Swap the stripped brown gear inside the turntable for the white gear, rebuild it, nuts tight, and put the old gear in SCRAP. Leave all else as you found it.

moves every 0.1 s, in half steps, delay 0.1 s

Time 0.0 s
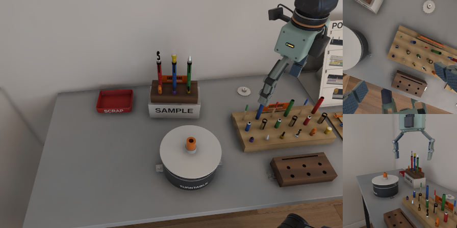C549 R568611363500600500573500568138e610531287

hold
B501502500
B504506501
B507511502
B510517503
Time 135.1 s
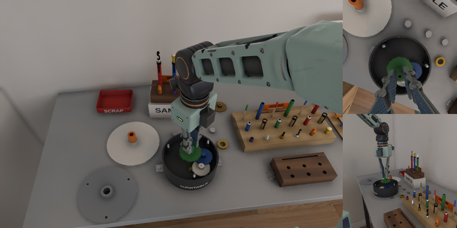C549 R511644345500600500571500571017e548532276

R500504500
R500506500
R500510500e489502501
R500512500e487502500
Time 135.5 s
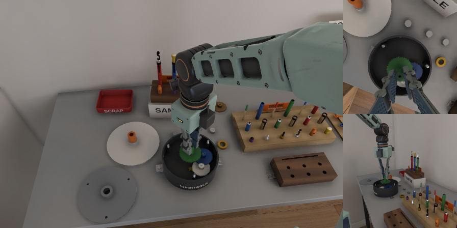C549 R511645345500600500571500571017e547533277

R500510500
R500510500
R501510498
R500512500
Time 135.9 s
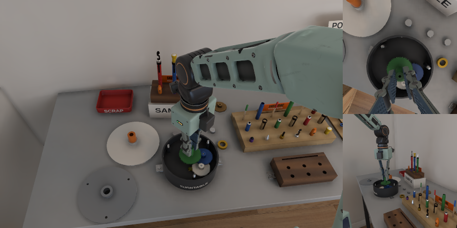C549 R511648345500600500570500571017e545533277

R500510500
hold
R500502500
hold
hold
R500500500
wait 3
R500500500500500500519
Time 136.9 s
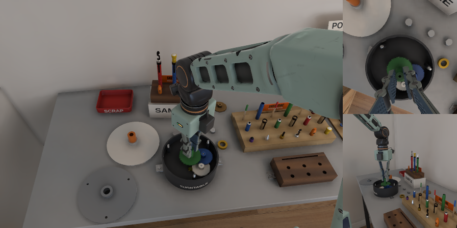C549 R511649345500600501571500571017e544533278

hold
hold
hold
hold
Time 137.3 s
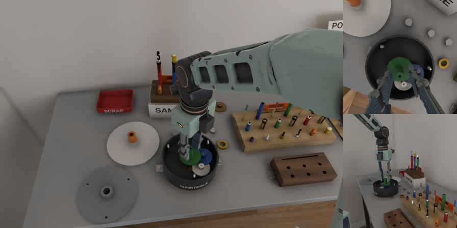C549 R511649345500600501571500571036e544533278

hold
R500476500
R497452500
R485448496
R466462487498500499504
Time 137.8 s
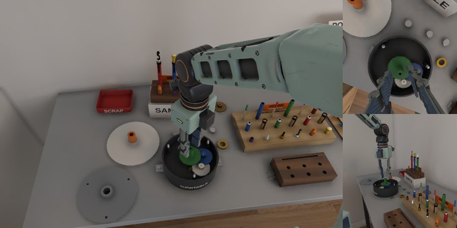C549 R511644345500600501571500571036e547532276

R437482479498498499500
R414498472500498500503
R403514466
R402524465499500502503
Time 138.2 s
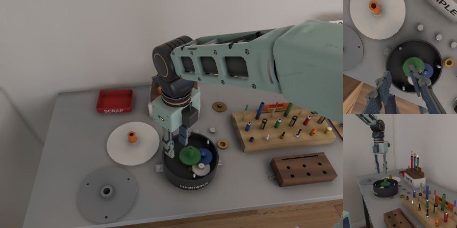C549 R498639341500600500570499571042e544533275

R400532466499498502500
R403538466
R405542467
R409544468500500503504
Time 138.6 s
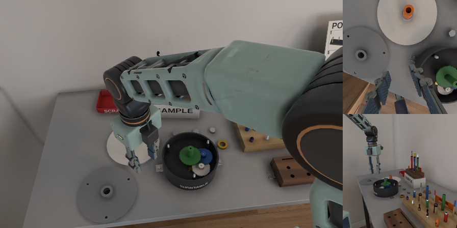C549 R474647332501600500569499572045e528539277

R411546470500498503500
R415544471
R433534478
R450526482
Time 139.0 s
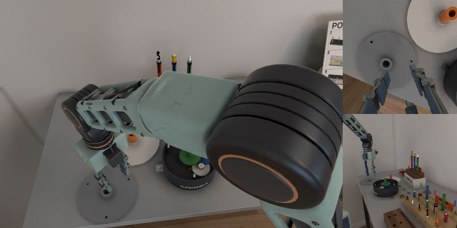C549 R457655327501600500569499573049e517544278

R474512491
hold
hold
R502500501
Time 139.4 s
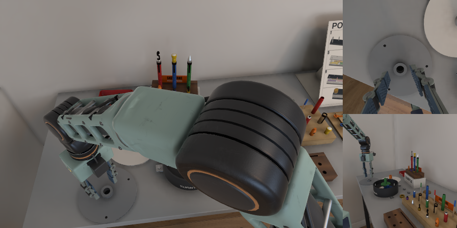C549 R450659324500600500569500573049e512548278

R500504500
R500516500
R502532501e484512500
R502536501
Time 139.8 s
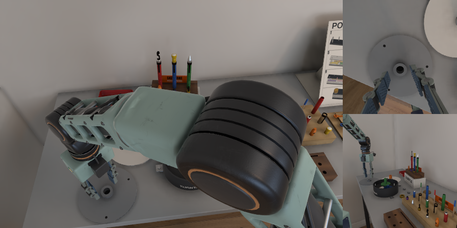C549 R450660324500600500569500573049e512548279

R500532500
R500520500
hold
hold
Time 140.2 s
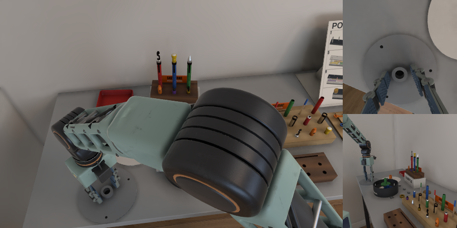C549 R450667324500600500569500573049e509550279

R500498500500500500477
hold
hold
hold
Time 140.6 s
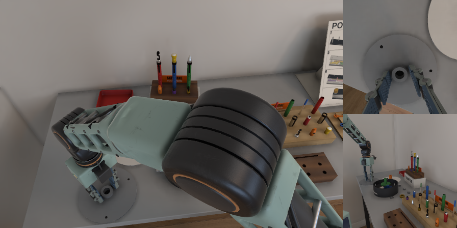C549 R450667324500600500569500573033e509550279

hold
hold
hold
R500500500500500500490
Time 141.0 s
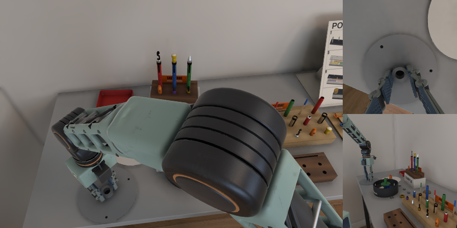C549 R450667324500600500569500573033e509550279

hold
hold
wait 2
R503476500
R510450503
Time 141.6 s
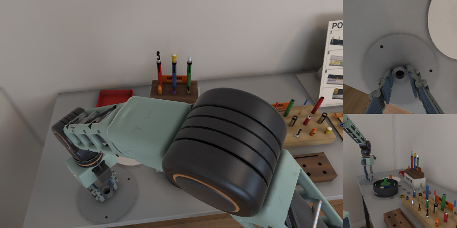C549 R450666324500600500569500573033e510550279

R532430511
R556428521
R570430525
R578434526
